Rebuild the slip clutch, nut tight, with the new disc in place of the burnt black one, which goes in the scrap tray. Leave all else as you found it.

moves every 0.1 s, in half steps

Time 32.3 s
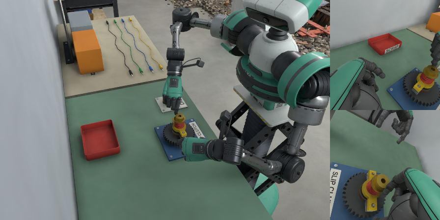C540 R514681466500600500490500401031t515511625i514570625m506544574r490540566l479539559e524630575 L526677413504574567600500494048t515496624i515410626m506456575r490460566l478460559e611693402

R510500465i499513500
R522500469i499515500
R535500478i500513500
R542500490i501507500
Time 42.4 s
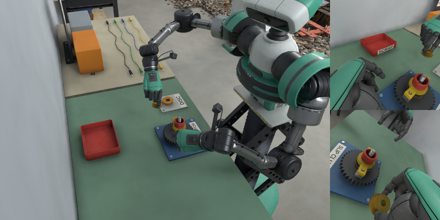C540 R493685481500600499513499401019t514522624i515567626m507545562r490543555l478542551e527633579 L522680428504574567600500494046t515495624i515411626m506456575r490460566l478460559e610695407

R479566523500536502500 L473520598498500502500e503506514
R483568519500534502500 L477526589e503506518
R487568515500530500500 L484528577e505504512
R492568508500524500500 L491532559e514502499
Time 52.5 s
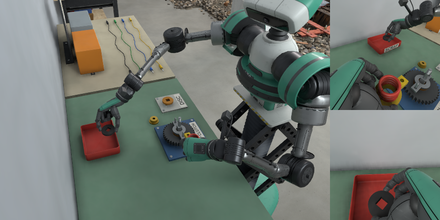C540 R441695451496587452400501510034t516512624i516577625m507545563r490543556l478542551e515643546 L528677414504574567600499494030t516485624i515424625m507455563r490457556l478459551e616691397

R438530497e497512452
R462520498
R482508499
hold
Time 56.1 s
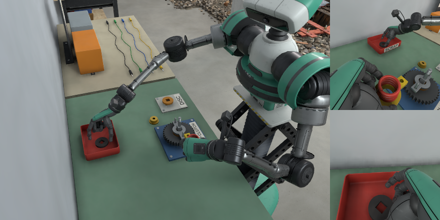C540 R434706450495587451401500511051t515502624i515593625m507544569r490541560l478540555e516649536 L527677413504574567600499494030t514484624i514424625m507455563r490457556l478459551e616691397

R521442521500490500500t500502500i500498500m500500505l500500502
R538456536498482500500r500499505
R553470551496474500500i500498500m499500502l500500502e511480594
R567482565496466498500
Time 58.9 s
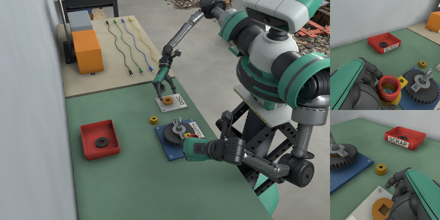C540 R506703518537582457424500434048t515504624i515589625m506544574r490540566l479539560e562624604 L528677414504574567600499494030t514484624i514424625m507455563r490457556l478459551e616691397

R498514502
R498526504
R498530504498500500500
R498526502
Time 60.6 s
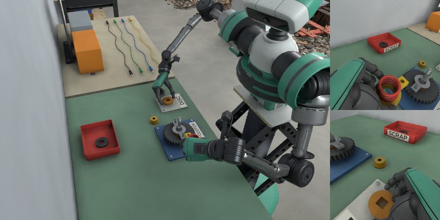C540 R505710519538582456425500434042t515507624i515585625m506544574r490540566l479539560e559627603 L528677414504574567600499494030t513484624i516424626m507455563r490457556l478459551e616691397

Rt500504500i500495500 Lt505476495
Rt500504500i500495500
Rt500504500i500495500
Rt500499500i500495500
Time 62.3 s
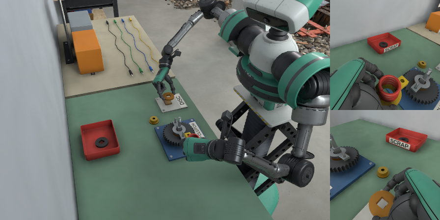C540 R506699513538582456424500435033t515513624i515578625m507544564r490540558l479540552e561624604 L528677414504574567600499494030t515484624i516424626m507455563r490457556l478459551e616691397

R514438423m500501498r500501499l500501499
R514440419
R514438417
R514436417498500498500r500501499l500501499
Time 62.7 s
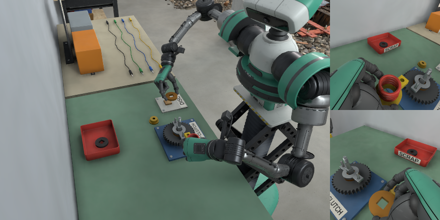C540 R509688498539582457425501434034t515513624i515578625m507545563r490541557l478541552e555627602 L528677414504574567600499494030t517484624i516424626m507455563r490457556l478459551e616691397

R514440419
R514450419500502498500e444524467
R516466417
R514480417
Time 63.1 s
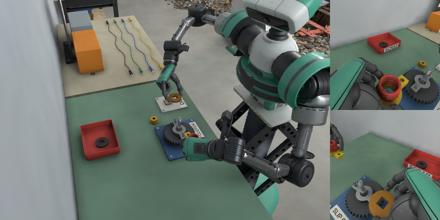C540 R512676480539581457425502434034t515513624i515578625m507545562r490542556l478542551e544633595 L528677414504574567600499494030t517484624i516424626m507455563r490457556l478459551e616691397

R514494417
R514498417 Lt502476495i502524494
R514504427
R511512441e461520452
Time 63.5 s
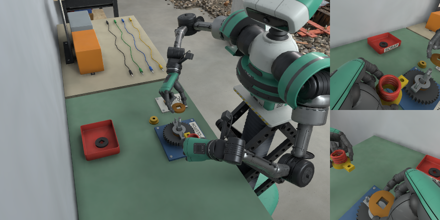C540 R515675462540581457425502434034t515513624i515578625m507545562r490542556l478542551e531640583 L528677414504574567600499494030t517484624i515424626m507455563r490457556l478459551e616691397

R506524466e478512471
R503534488
R502538500
R502540502 Lt501476495
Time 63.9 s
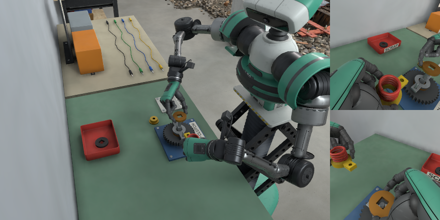C540 R517681456540581457425502434034t515513624i515578625m507545562r490542556l478542551e529643578 L528677413504574567600499494030t517484624i515424626m507455563r490457556l478459551e616691397

R500542502
R500540500
R500530500
R500518500
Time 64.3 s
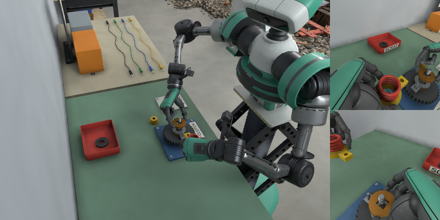C540 R517690455540581457425502434034t515513624i515578625m507545562r490542556l478542551e529646578 L528677414504574567600499494030t516484624i515424626m507455563r490457556l478459551e616691397

R500510502
hold
hold
hold
R502496500
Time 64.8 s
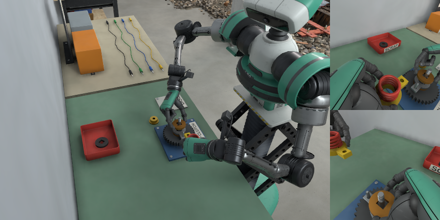C540 R517692456540581457425502434034t515513624i515578625m507545562r490542556l478542551e530647578 L528677414504574567600499494030t516484624i515424626m507455563r490457556l478459551e616691397

R502496498498500502500
R502500498
R502506500
R502510502
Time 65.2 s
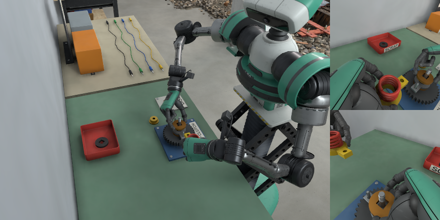C540 R517692455539581456425501434034t515513624i515578625m507545562r490542556l478542551e530647578 L528677414504574567600499494030t516484624i515424626m507455563r490457556l478459551e616691397

R502510500
R500510500
R500510500
R500510500 Lt501476495
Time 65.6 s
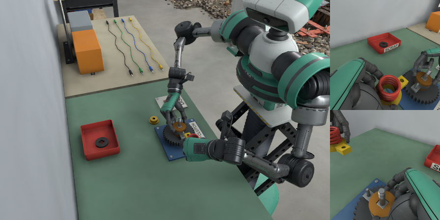C540 R517695455539581456425501434034t515513624i515578625m507545562r490542556l478542551e530648578 L528677414504574567600499494030t516484624i515424626m507455563r490457556l478459551e616691397

R500510500
R500510502
R500510502
R502506500
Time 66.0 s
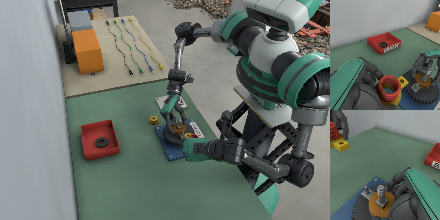C540 R517698455539581456425501434034t515513624i515578625m507545562r490542556l478542551e530649578 L528677414504574567600499494030t514484624i515424626m507455563r490457556l478459551e616691397

R502502500
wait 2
Rt501508499i501492499
Rt499500500i499500500 L500498500500502502500
Rt500499500i500501500
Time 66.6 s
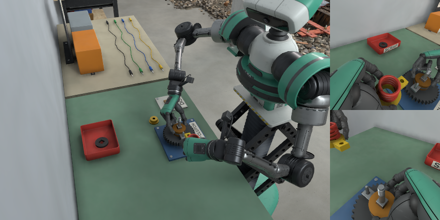C540 R517698455539581456425501434035t515512624i515579625m507545562r490542556l478542551e530649578 L528677414504574567600500494030t514484624i515424626m507455563r490457556l478459551e616691397

Rt500498500i500501500
Rt500498500i500502500
R500498500t500497500i500502500
R498492502t500494500i500508500m500499504r500499504l501498502
R494482508t500496500i500507500m500499506l500499503 L500496504
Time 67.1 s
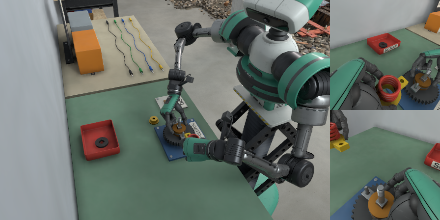C540 R516697456539581456425501434043t515507624i515585626m507544564r490541558l478541552e530649578 L528677414504574567600500493030t514484624i515424626m507455563r490457556l478459551e616691397

R487466517t500498500i500505500m500501507r500497505l501498506 L499496516
R481452523502500500500i500501500m500500506r500499505l500500504 L494496532
R475438527m500500506r500500504l500499502 L489494555
R472430534r500501503l500500502 L486494573498498498500
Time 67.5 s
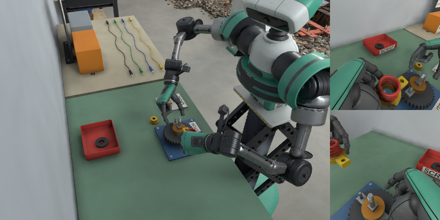C540 R512686461539581457424501435045t515506624i515588625m507544572r490540564l478540556e531644581 L526677422504574567600500493030t514484624i515424626m507455563r490457556l478459551e615692399

R470432536500496502500r500500502 L482494585
R470442536502492506500r500500502 L481492587500498500500t504476495i502523495
R472470532507486512500l500500501 L481492587e476508533
R473498527509480516500l500500501 L482494585e474508535
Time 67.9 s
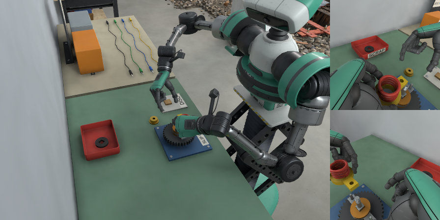C540 R505676468537585462429499429045t515506624i515588625m507544574r490540566l478540558e533638585 L521676441504574567600499494030t515484624i514424626m507455563r490457556l478459551e610693404

R477514523511476519500 L484496581
R477522523511474521500 L484500573500498498500i504524495
R477524521511474523500l501499501 L489510551
R479526523513474523500 L495524526
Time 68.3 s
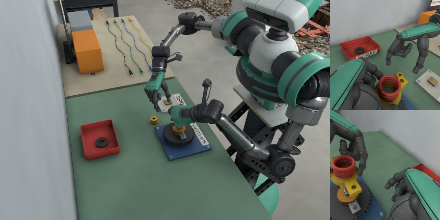C540 R500682474528593476445495417045t515506624i515588625m507544574r490540566l479539559e533639585 L518678455504575566600498495030t515484624i515424626m507455563r490457556l478459551e606694410

R479526523513474523500e496496496 L501534510
R479524523511474521500 L500538502
R479524523511474521500 L500538498
R481524523513474521500 L500536498
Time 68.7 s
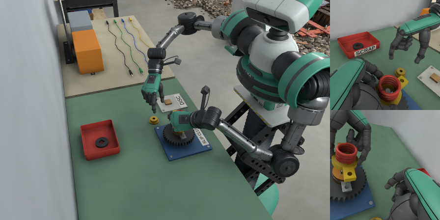C540 R494687479516598489463496407045t515506624i515588625m507544574r490540566l479539560e532638584 L518686455504574567600499495030t515484624i515424626m507455563r490457556l478459551e610696411

R479526525513474523500 L502528500
R479528523511476523500 L502518500
R485534519509480518500 L502508498
R491540513507486512500
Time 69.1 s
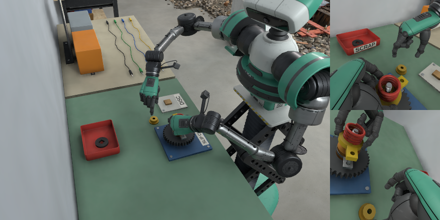C540 R490694484502600498479499402045t515506624i515588625m507544574r490540566l479539560e532639584 L518690455504574567600499495030t515484624i515424626m507455563r490457556l478459551e613696411

R494550508504492508500
R496554504 L500498500
R500544502
R500526500
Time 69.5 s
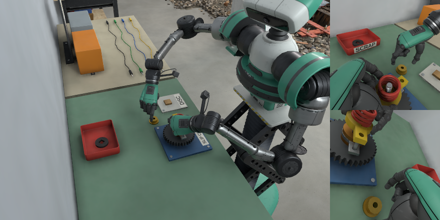C540 R489704485500600500481500402045t515506624i515588625m507544574r490540566l479539560e532643583 L518690455504575567600498495030t515484624i515424626m507455563r490457556l478459551e613696411

R502512500
hold
R502498500
hold
Rt500502500i500498500
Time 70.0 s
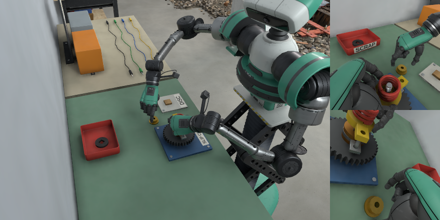C540 R489705485500600500481500402045t515506624i515588625m507544574r490540566l479539560e532643583 L518690455504574567600499495030t515484624i515424626m507455563r490457556l478459551e613696411

R500504500t500504500i500495500 L500496500500502500500
R500508500t500504500 L498496500
R500512498t500504500i500495500 L498500498500502502500
R500512498t500504500 L500504500
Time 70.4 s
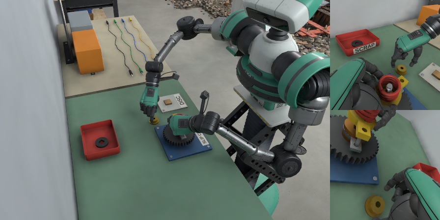C540 R489707485500600500481500402038t515510624i515582625m507544574r490540566l479539560e532644582 L518691455505575567600499494030t515484624i515424626m507455563r490457556l478459551e613696411

R502510500t500501500 L502506500
R502510500t501506500i501494500m500499499r500500499l500500499 L502506500
R500510500t500502500i500499500m500500501r499500500l500501500 L500506498
R500512500t500504500i500495500m499500500l500500499 L500506500
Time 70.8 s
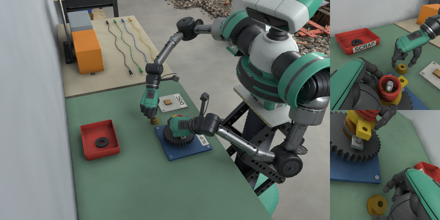C540 R489710485500600500481500402031t515514624i515578626m507544574r490540566l479539559e532645582 L518692455505575567600499494030t515484624i515424626m507455563r490457556l478459551e614696411

R500512500t500499500i500502500m500500501r500500501l500500501 L500506500t501476495
R500508500500500498500i500502500 L500508500
L502508500
L502508500
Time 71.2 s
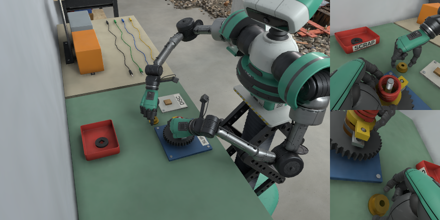C540 R489711485501600500481500402033t515514624i515580626m507544574r490540566l479539560e532645581 L518694455504575567600499494030t514484624i515424626m507455563r490457556l478459551e615697412

L500508500
L500506498
hold
L500502500
L500498500
hold
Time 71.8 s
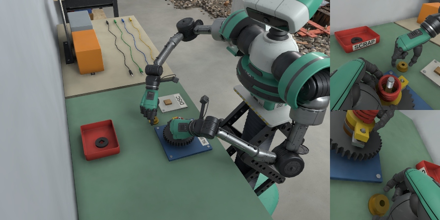C540 R489711485501600500481500402033t515514624i515580625m507544574r490540566l479539560e532645581 L518695455504575567600499494030t515484624i516424626m507455563r490457556l478459551e615697412

hold
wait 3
R500502500t500505500i500495500 L500500500t501487498i501514498
R500506502 Lt500499500i500501500
R502504502500498502500t500505500i500495500 L500500500500502500500t500501500i500499500
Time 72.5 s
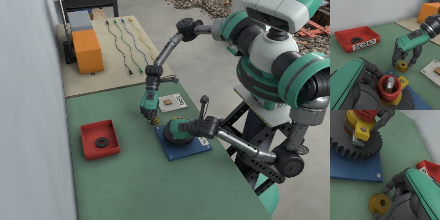C540 R489712485500600500481500402027t515517624i515576626m507544574r490540566l479539560e532645581 L518695455505575567600499494032t515486624i515423626m507455563r490457556l478459551e615697412

Rt500504500i500494500 Lt500501500i500498500
R500500500500500500500t500504500i500495500 Lt500502500i500498500
Rt500504500i500494500 Lt500502500i500498500
Rt500504500i500494500 Lt500507500i500493500m500501504r500501502l500501502
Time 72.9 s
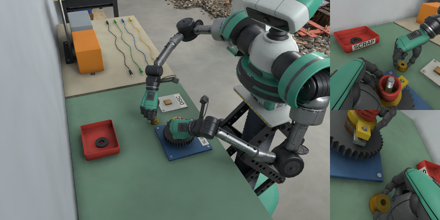C540 R489712485500600500481500402021t515521625i515570626m507544574r490540566l479539560e532646582 L518695455505575566600499493035t515488624i515420626m507455563r490457556l478459551e615697411

Rt500499500i500494500 Lt500507500i500492500m500502507r500502506l500501503
Rt500503499i500496499 Lm500502507r500501504
Rt500510498i501491497m500500498r500500498l500500498 Lt500502500m500500506r501503504l501501505
Rt501518496i502486496m500500497r500500497l501500497 Lm500500505r501502504l501501504
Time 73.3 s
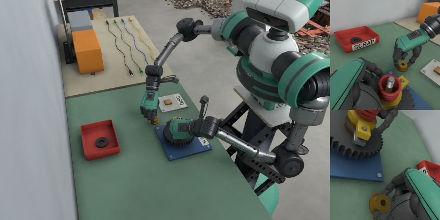C540 R489712485500600500481500402019t515521624i515568625m507544573r490540566l479539559e532646582 L518695455505575566600499493044t515494624i515413626m507457571r490460561l478460556e615697411

Rt501519496i502484496 Ll501501504
Ri502484496m500500497r500500497l501501497 Lr500500502
Ri502483495m500500497r500500497 Lr499500502
Rm500500497l500500498 Ll500500501
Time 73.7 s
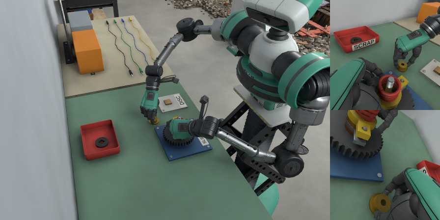C540 R489712485500600500481500402018t515522624i515568625m507544570r490540562l479540556e532646582 L518695455505575566600499493044t515494624i515413626m507457574r490461564l479461559e615697411

Rm500500497r500500497l500500498 Lr500499501
R500496500 L500498500r500499501
R500484500m500500497r500500497l500501498 L500492496
R500470498 L499486490
R502450498500498500500m500500497r500501498l500501498 L501474478
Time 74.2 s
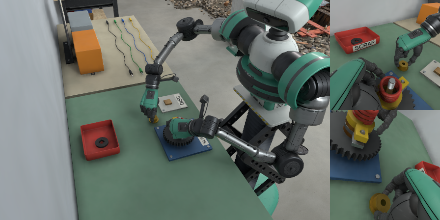C540 R489709485500600500481500402018t515522624i515567625m507544566r490540559l479540553e532645582 L518694454505575566600499493044t515494624i515413626m506457574r490460566l478461559e615696411

R504434498500494500500 L502464468
R508434494500486500500 L506460454
R511444487500474500500m500501498r499501499l500501499 L511460439
R513448483500466500500 L518460427
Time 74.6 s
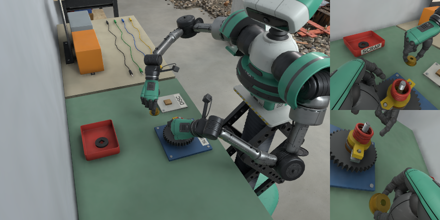C540 R491696484500600500492500400018t515522624i515567625m507544564r490541557l478541552e531642582 L519686445505575566600500493044t515494624i515413626m506457574r490460566l478461559e613694406

R515450481500462500500 L522462419
R517454481500462500500r500501499 L524464415
R517454483500462500500 L526464415
R517454483500462498500 L524464419e505486472
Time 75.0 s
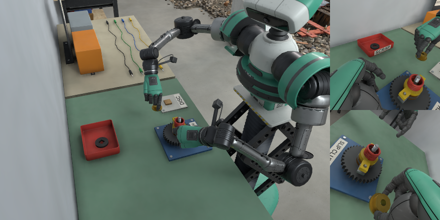C540 R494688480499600500517500401019t515522624i515567625m507545563r490542556l478542551e527641577 L523679429505575566600500493044t515494624i515413626m506457574r490460566l478461559e615691397

R515454483500462498500 L520468425
R515456483500462500500e476488467 L515476443
R517458483500464500500e476486465 L510486465
R521462477500464500500 L505494486
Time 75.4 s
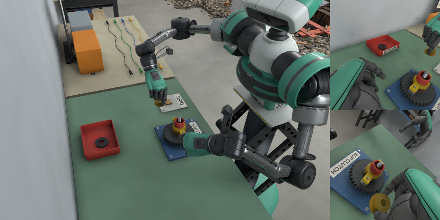C540 R497678476499600500544500410019t515522624i515567625m507545563r490542556l478542551e522639570 L527673415505574567600499493044t515494624i515413626m506457574r490460566l478461559e615688393

R526470471500462498500 L502496496
R536484464500462498500
R542494456502462500500
R546498452502462500500 L500500500
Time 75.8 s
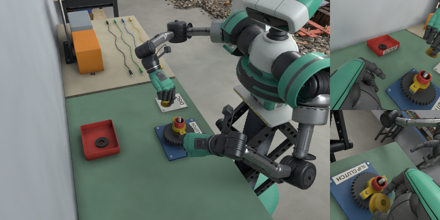C540 R505673468500600500570500428019t515522624i515567625m507545563r490542556l478542551e517639559 L528672414505575566600499493044t515494624i515413626m506457574r490460566l478461559e615688392

R547498449500462500500
R546498452500464498500e485498437
R542500456500466498500
R530510466500474500500
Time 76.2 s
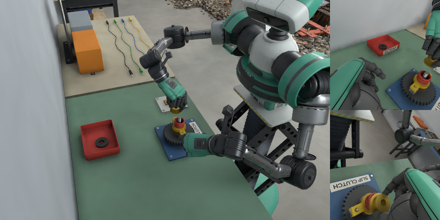C540 R514673459501600501585500447019t515522624i515567625m507545563r490542556l478542551e514640546 L528672414505575566600499493044t515494624i515413626m506457574r490460566l478461559e615688393

R519518479500484500500
R510518491
R502516500
hold
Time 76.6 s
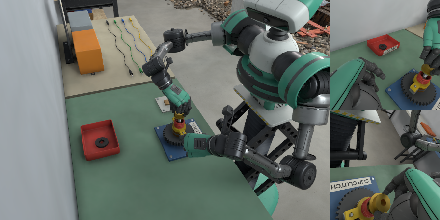C540 R518677455500600502590500457019t515522624i515567625m507545563r490542556l478542551e514642542 L528672414505575566600499493044t515494624i515413626m506457574r490460566l478461559e615688393

hold
hold
hold
R504498498500500502500
R506500498
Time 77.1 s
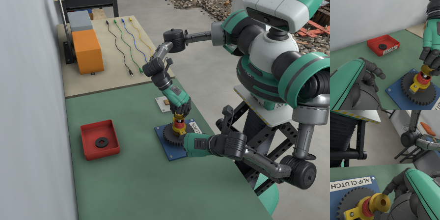C540 R518678455500600501590501456019t515522624i515567625m507545563r490542556l478542551e514642542 L528672414505575566600499493044t515494624i515413626m506457574r490460566l478461559e615688393

R504502498
R502506500502500500500
R500508500
R500508500
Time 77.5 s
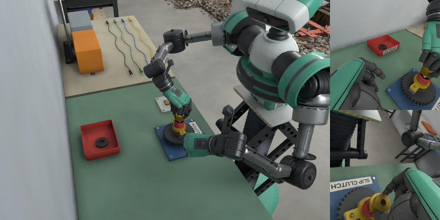C540 R518679455500600502590501456019t515522624i515567625m507545563r490542556l478542551e514642542 L528672414505575566600499493044t515494624i515413626m506457574r490460566l478461559e615688393

R500508500
R500508500
R500508500
R500506500
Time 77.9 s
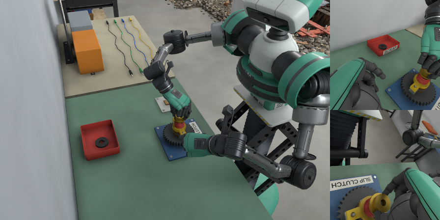C540 R518681455500600502590501456019t515522624i515567625m507545563r490542556l478542551e514643542 L528672414505575566600499493044t515494624i515413626m506457574r490460566l478461559e615688393

hold
hold
R500504500500538500500
R500504500500578500500e510498570
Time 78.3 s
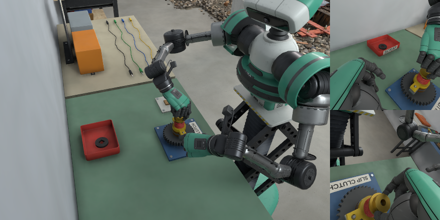C540 R518681455500600502580502440018t514522624i515567625m507545563r490542556l478542551e515644544 L528672413505574567600499493044t515494624i515413626m506457574r490460566l478461559e615688393

R500504500500594500500
R500504500500594500500
R500504500502594500500t504518496i503485496r500501499
R500504500500590500500
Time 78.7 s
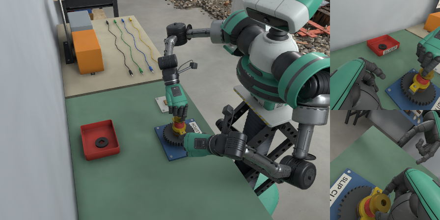C540 R518681455501600502532502405018t513522624i515567625m507545563r490542556l478542551e518642559 L528672414505575566600499493044t515494624i515413626m506457574r490460566l478461559e615688392

R502504500498558500500
hold
hold
Rt506518496
R500498500500500500500
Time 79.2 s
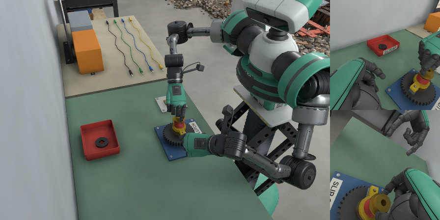C540 R518681455501600500508500400018t512522624i516566625m507545563r490543556l478542551e519641563 L528672414505575566600499493044t515494624i515413626m506457574r490460566l478461559e615688392

hold
Rt507518496i501486496
hold
R502500500t505516497i501488497
